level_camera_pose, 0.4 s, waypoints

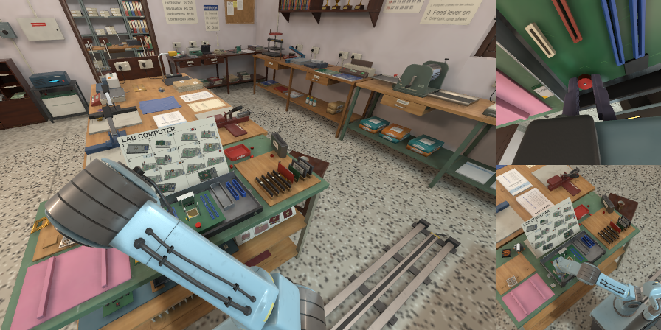R -309 635 376, 0 100 1, 96 0 28, 18. Base. Camera 666, 0 62 79, 100 0 0
R423659344500600501596500528018 B500500500

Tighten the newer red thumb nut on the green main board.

R423658346499600501583501444000
